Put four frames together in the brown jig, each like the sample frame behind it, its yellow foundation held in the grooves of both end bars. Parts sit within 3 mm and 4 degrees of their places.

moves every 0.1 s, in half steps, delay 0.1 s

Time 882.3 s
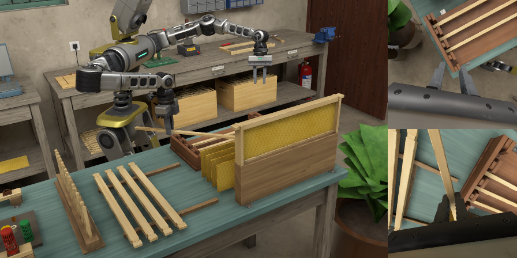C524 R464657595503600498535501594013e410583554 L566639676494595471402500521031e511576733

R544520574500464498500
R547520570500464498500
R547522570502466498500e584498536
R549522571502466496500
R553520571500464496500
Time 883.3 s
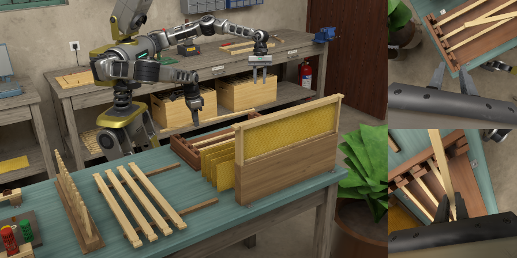C524 R492668635507600502468500595013e454588579 L566639676494595471402500521031e511577733

R559522571500472498500
R538528546502484498500
R517530517502494498500
R504520502
hold
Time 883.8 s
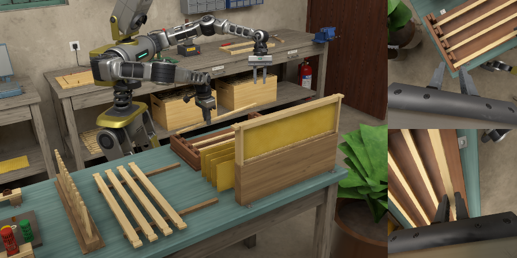C524 R502675648507600504453500588013e461594589 L566639676494595471402500521031e511577733

hold
hold
hold
hold
R502508500
R502518500
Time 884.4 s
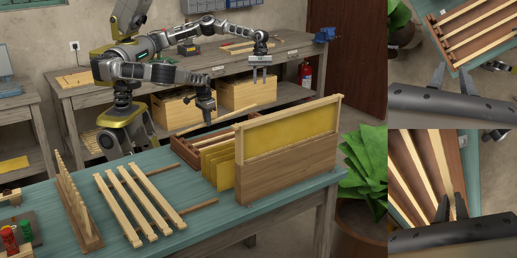C524 R502676648507600504453500588013e461595589 L566639676494595471402500521031e511577733

R500528500e504508506
R500534500
R498534498
R494534498
R496530498498500504500
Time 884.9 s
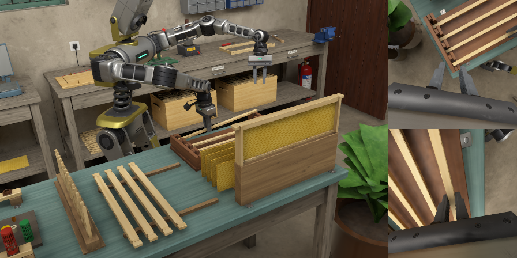C524 R502684648507600504453500588013e462599591 L566639676494595471402500521031e511577733

R498526498494500508500
R498524498494500510500
R498520500496500510500
R498512500498500506500
hold
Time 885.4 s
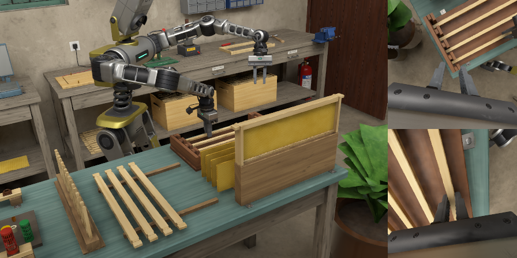C524 R502690648500600500453500588013e464602595 L566639676494595471402500521031e511577733

hold
R500502500500500500519
hold
hold
hold
R500484500
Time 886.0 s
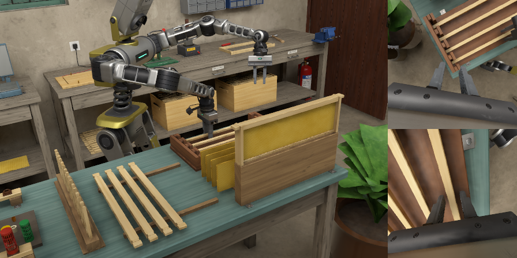C524 R502690648500600500453500588032e464603595 L566639676494595471402500521031e511577733

R500460500
R489448487500506500500
R468450464500514502500
R449460443500526500500
R435472429500538500500
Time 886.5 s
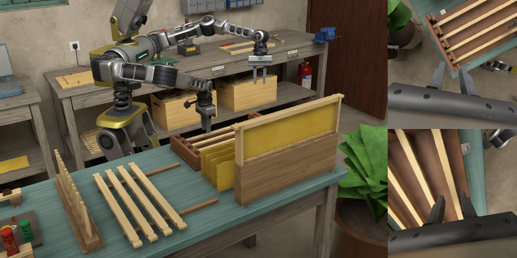C524 R497679643500600500460500591032e459594585 L566639676494595471402500521031e511577733

R430480420500546500500
R428482418500552502500
R428482418500554502503
R428480418500556502500e411478434
R428480418498556500500e401480437
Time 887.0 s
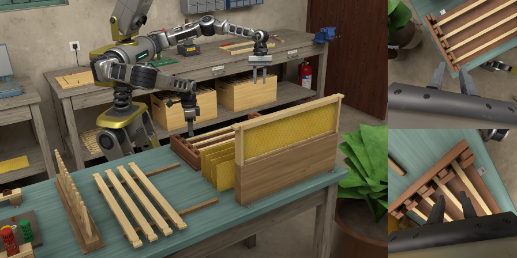C524 R478674621500600500504500600035e438588565 L566639676494595471402500521031e511577733

R428480420500558500500e395488447
R428480420500558502500
R426480420500558502500
R428480420498560502504
R430482422500560502500
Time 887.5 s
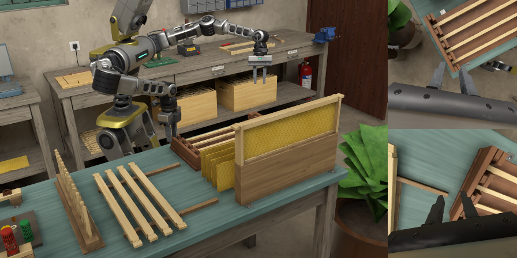C524 R458668599500600500556500583035e405588553 L566639676494595471402500521031e511577733

R430482422500560500500
R428482422498560500500
R428482422498560502503
R428482422500560502500
R430482420500560500500
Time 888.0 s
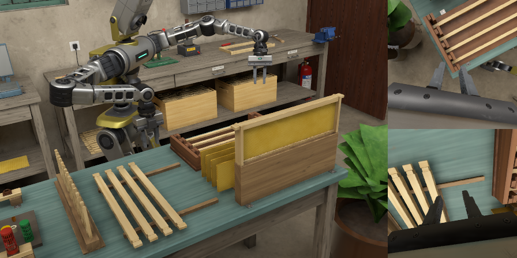C524 R439663578500600500592500540042e368598558 L566639676494595471402500521031e511577733

R428482420500560500500
R426484420498560502500
R426486420498560502500
R426486418500560502503e448528547
R424486420500558502500e460526542
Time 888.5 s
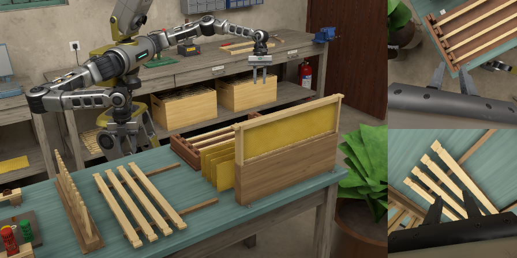C524 R419658557500600500599500484042e347607572 L566639676494595471402500521031e511577733

R424486420498558502500e468516534
R424486420498556502500e477508527
R424488420500554500500e483508521
R422490422500554500500e489504513
R422490424498552502500e490486507
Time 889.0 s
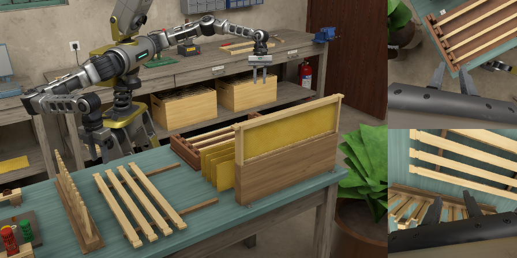C524 R398655536501600501577500436045e341610579 L566639676494595471402500521031e511577733

R424488426498548502500e494474500
R435488437498540500500e500484496
R452492454498528500500
R473496473498516502500
R491498488500506502500
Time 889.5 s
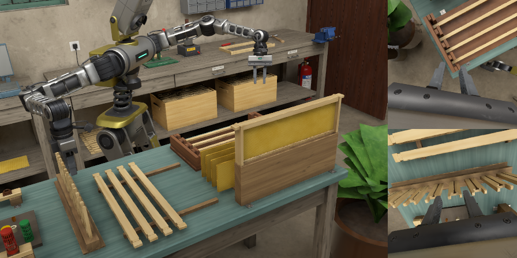C524 R381652520500600500549500413045e341606579 L566639676494595471402500521031e511577733

hold
R500500500
hold
R500512500
R502532500
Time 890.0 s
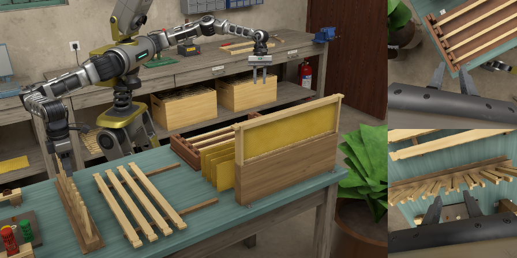C524 R381652519500600500548500412045e341606579 L566639676494595471402500521031e511577733

R502548500
R502556500e500510502
R500556500e502516502
R500554500
R500548500
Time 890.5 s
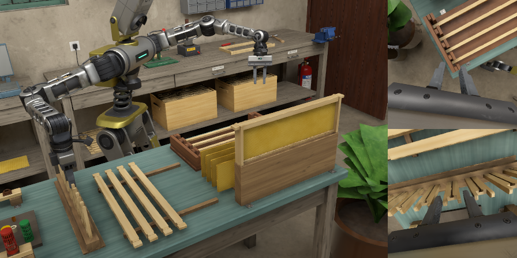C524 R381666519500600500548500412045e341608579 L566639676494595471402500521031e511577733

R500538500
R500524500
R500512500
R500504500
R500502500
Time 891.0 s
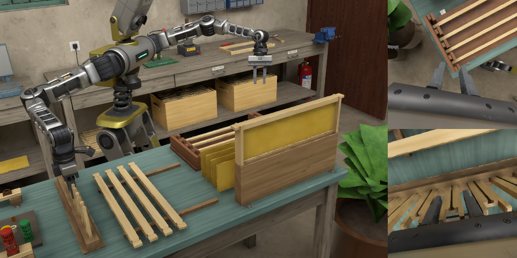C524 R381673519500600500548500412045e341609579 L566639676494595471402500521031e511577733

R500502500500500500460
R500500500500500500460
R500500500500500500463
hold
R500500500
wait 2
R500474500e498500502
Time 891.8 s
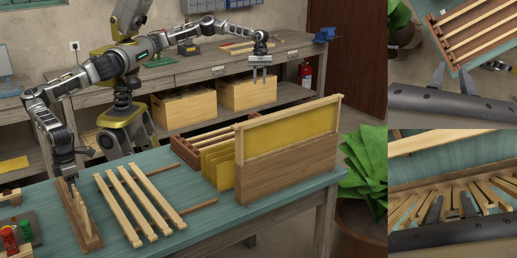C524 R381674519500600500548500412033e341609579 L566639676494595471402500521031e511577733

R502450502e496498504
R512444507e498498502
R525454515e500494498
R552474535e502496496
R574494552e506498492
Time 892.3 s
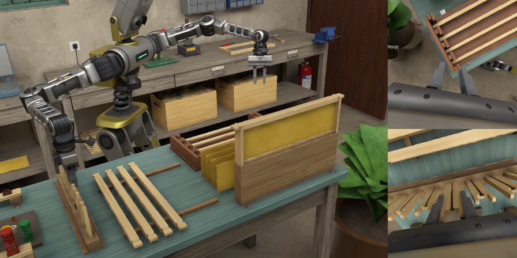C524 R385662522500600500548500412033e341608579 L566639676494595471402500521031e511577733

R583498562e511500489
R583494566e511496487
R581486570e515496483
R577484572e519496479
R574482574e523494475
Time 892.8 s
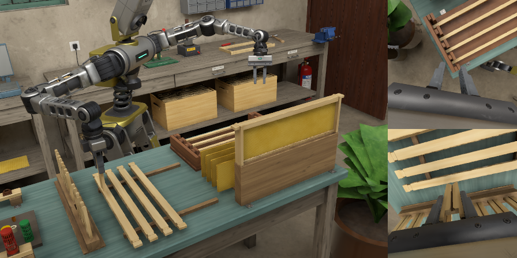C524 R407660539499600500548500412033e345607575 L566639676494595471402500521031e511577733

R572482576e532490470
R570482578e536486466
R568484579e544484462
R566486581500502500500
R566486583
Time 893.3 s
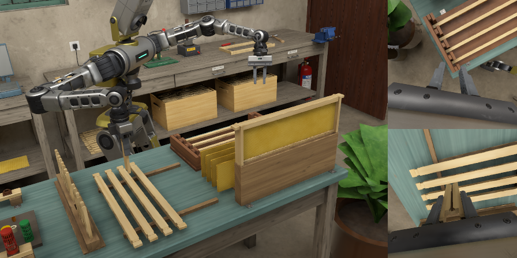C524 R426656560499600500548500412033e356603565 L566639676494595471402500521031e511577733

R564490585
R562492585
R560494587
R558496589
R558498589e613460476
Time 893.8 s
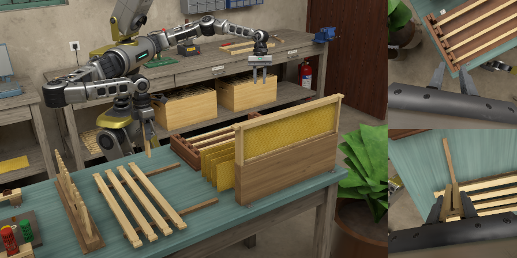C524 R443653584499600499547500412033e380593554 L566639676494595471402500521031e511577733

R556500589e623456488
R556502591e630456500
R553502593
R551502593
R547502594
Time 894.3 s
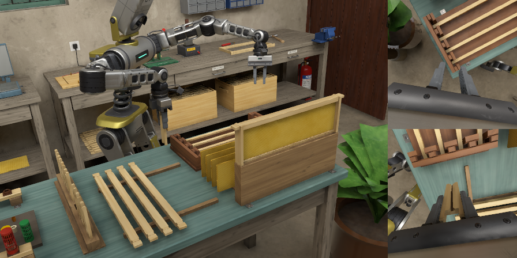C524 R457654608499600499547500412033e416583555 L566639676494595471402500521031e511577733

R545500594
R538500588e601486553
R523514557
R511526525
R502520504
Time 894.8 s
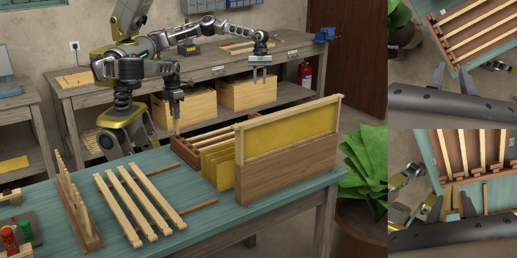C524 R467656629499600499547500412033e438582566 L567639676494595471402500521031e511577733

hold
R500500500
hold
hold
R500504500
R500510500500500498500
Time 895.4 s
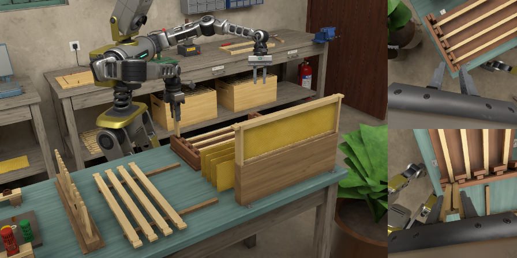C524 R467658629500600500547500412033e439583566 L566639676494595471402500521031e511577733

R500520500
R500528500
R500532500
R500532500
R500530500
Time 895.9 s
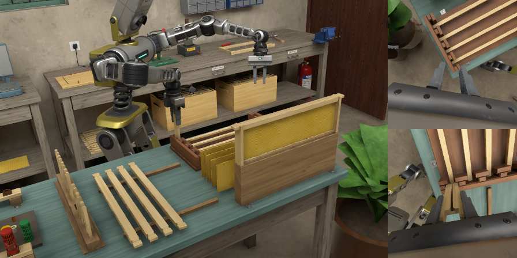C524 R467664629500600500547500412033e440587566 L566639676494595471402500521031e511577733

R500526500
R500516500
hold
hold
R500502500500500500510
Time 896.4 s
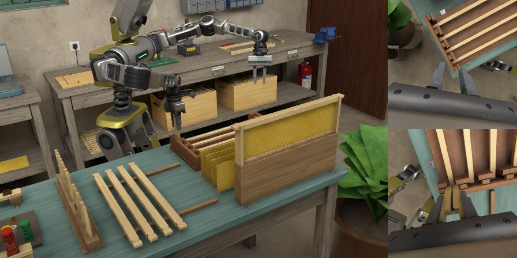C524 R467668629500600500547500412033e440589566 L566639676494595471402500521031e511577733

hold
hold
hold
R500486500
R500460500
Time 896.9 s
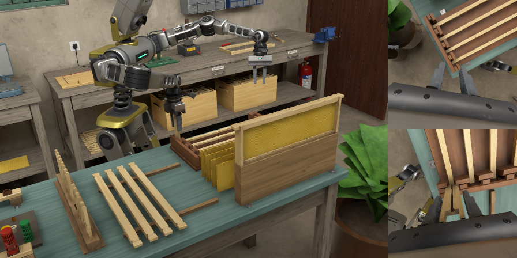C524 R467668629500600500547500412043e440589566 L566639676494595471402500521031e511577733

R500440500e490460500
R500430500
R495436484500504500500
R484450455500508500500
R472468426500516500500
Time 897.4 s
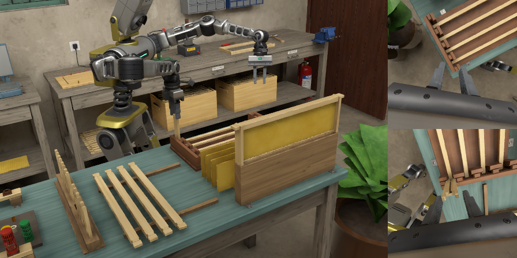C524 R465652625501600500545499411043e432580563 L567639676494595471402500521031e511577733

R463484408500526500500
R457494400500530502500
R453498398500532502500
R451500399500534500500
R447502401500536500500
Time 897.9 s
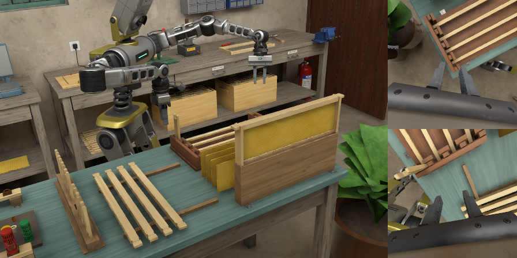C524 R454649599501600501518500402043e398587552 L566639676494595471402500521031e511577733

R445502401498536502497
R443502403498536502500
R441502405498538500496
R439502405498540500500
R437502407500538502500e416544540
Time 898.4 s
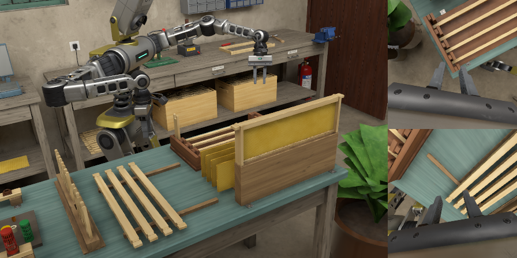C524 R438650573501600500483500401040e367597558 L566639676494595471402500521031e511577733

R435502407500538502500
R434502409498538500497
R430502410498538502500
R430502410500538502500e464522530
R430504410500538500500e473522527
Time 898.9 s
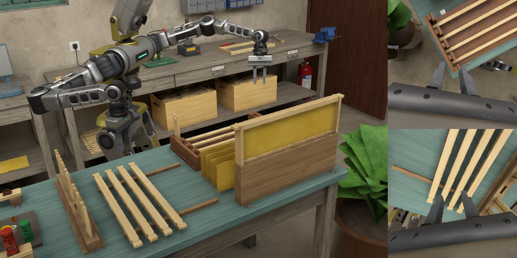C524 R419650548500600501450501413036e351606569 L566639676494595471402500521031e511577733

R430504410498538500500e479514521
R432504411498536502500e485504513
R432504411498536502500e494500506
R432504411498534500500e500498500
R432504411498532500500e506494492
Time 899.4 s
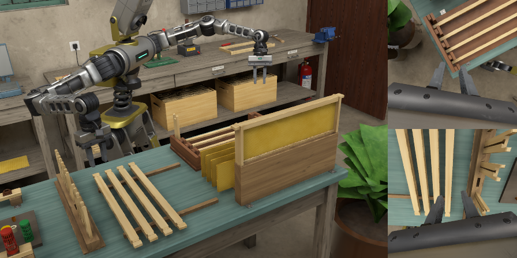C524 R401651524500600500424501435036e348608572 L566639676494595471402500521031e511577733

R436504411498532502500e515492485
R448504421498526502500e519488481
R465502440498518500500e517490485
R482502465498510500500e513494489
R495500484
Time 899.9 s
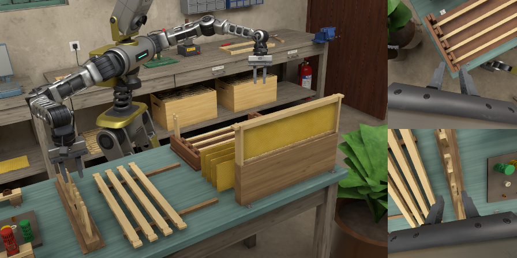C524 R388652507500600500412500452036e351606569 L566639676494595471402500521031e511577733

hold
hold
hold
hold
R502520500
R502542502
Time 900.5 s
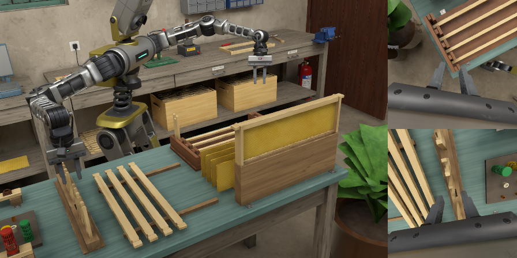C524 R388653506500600500412500452036e351606569 L566639676494595471402500521031e511577733

R500554502
R500556500
R500556500e502510500
R500554500e504510498
R500544500500500500500e504506498
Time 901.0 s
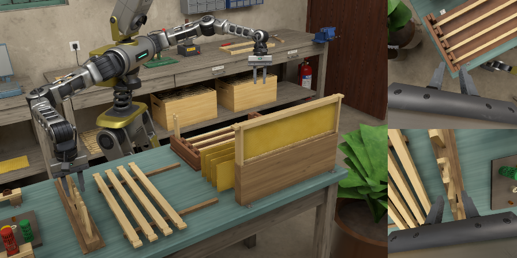C524 R388667507500600500412500452036e351607569 L566639676494595471402500521031e511577733

R500530500
R500516500
R500508500
hold
hold
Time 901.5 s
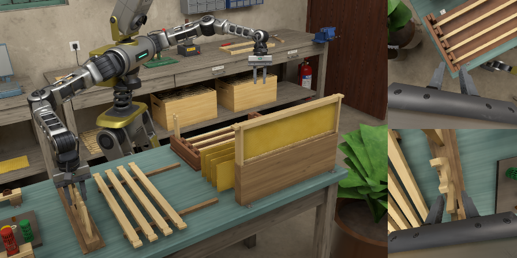C524 R388674507500600500412500452036e352608568 L566639676494595471402500521031e511577733

R500500500500500500463
hold
hold
hold
hold
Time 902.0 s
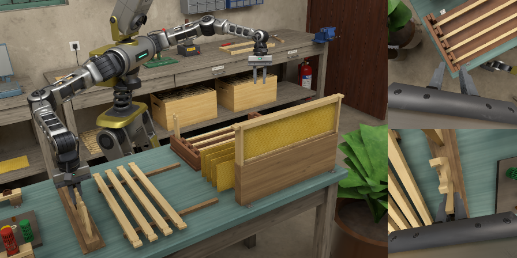C524 R388674507500600500412500452009e352608568 L566639676494595471402500521031e511577733

hold
R500474500
R502448502
R511440513
R525448529e490504509
R543466554e485514515
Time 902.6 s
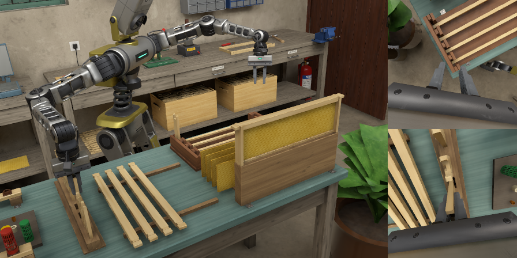C524 R391662510500600500412500452009e350607570 L566639676494595471402500521031e511577733

R560486577
R570494588
R570496590e496500504
R570496590e504506498
R570496590e506502494
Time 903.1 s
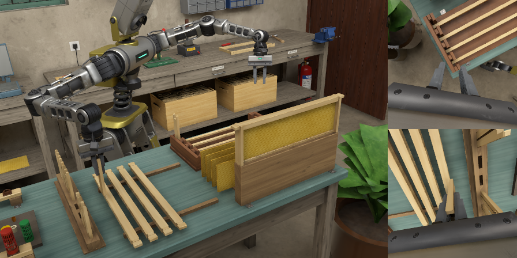C524 R408660532499600499412499452009e348609572 L566639676494595471402500521031e511577733

R572494590e517494485
R572492590e523488477
R570490590e531484472
R568490589502502500500e542480466
R570492588
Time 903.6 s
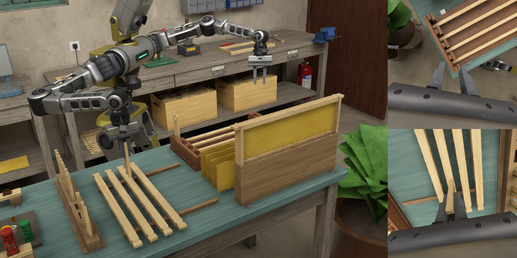C524 R427657556499600499412499453009e356605565 L566639676494595471402500521031e511577733

R570494588
R570496590
R570498590
R570498590
R570496588
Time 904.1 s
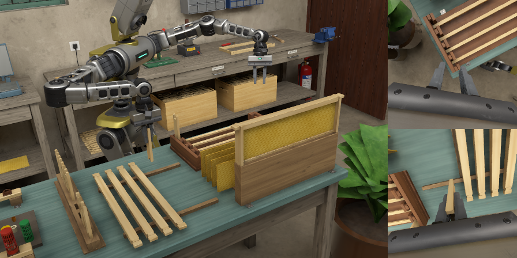C524 R446656580499600499412499453009e379593554 L566639676494595471402500521031e511577733

R570492588e623446486
R570492588
R572490588
R572492590
R570494588
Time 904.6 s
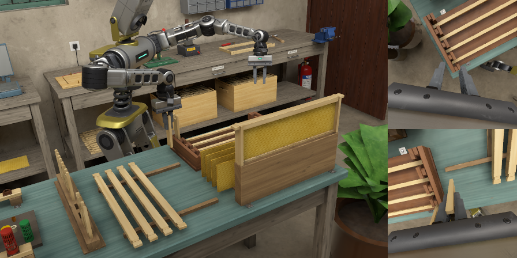C524 R464654604499600500412499453009e415581556 L566639676494595471402500521031e511577733

R562500579
R541512552e571492532
R521524525
R506520506
hold
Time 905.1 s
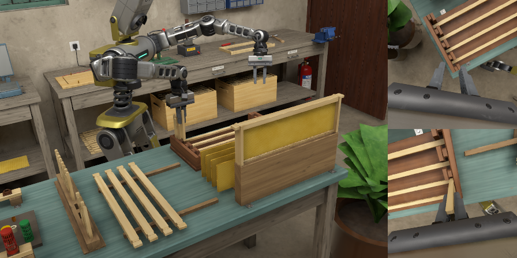C524 R474658617500600500412500453009e432580562 L566639676494595471402500521031e511577733

hold
hold
R500502498
R500508498
R500520498
R500528500
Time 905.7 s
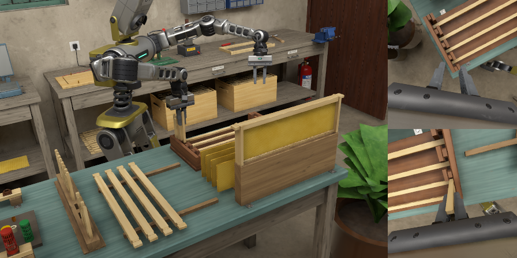C524 R474660616500600500412500453009e432581562 L566639676494595471402500521031e511577733

R500532500
R500532500
R500530500
R500526500
R500516500
